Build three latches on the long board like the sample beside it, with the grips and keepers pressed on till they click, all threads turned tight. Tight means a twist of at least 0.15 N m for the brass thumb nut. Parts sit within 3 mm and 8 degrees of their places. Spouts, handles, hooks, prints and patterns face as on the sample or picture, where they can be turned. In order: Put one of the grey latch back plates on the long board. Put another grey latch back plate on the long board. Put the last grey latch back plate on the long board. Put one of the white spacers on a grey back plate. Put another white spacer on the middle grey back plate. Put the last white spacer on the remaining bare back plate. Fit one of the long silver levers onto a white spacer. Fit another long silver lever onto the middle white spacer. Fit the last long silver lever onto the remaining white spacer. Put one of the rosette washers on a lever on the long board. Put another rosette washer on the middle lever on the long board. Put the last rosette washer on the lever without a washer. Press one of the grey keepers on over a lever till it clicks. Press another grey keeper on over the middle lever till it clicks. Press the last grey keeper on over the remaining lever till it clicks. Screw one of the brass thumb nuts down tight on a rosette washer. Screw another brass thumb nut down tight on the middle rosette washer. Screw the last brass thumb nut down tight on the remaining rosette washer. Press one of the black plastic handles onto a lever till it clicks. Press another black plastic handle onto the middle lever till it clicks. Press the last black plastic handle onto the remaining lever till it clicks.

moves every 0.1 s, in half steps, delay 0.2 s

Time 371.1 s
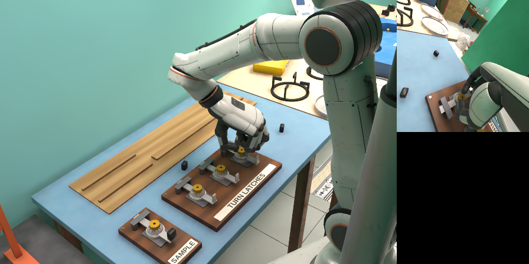C535 R526674470500600500600500495006t523547655i526584657m509564589r486561580l469560572e556563400

hold
Rt505514493i501489495
Rt500501500i500499500
Rt500499500i500501500
Rt500498500i500502500
Rt500497500i500503500
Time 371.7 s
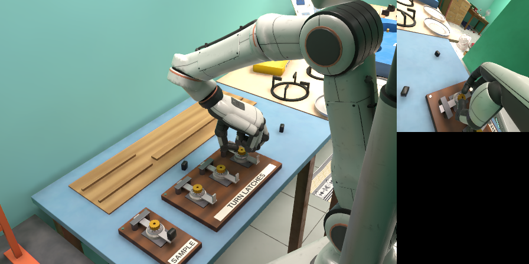C535 R526673470500600500600500496006t522547656i526584657m509564589r486561580l469560572e556563400

Rt501495500i499506500m500498506r500497504l501497503
Rm500497510r500495505l500498504
Rt501498499m500498511r500498508l501498508
Rm499500508r500499506l501500505
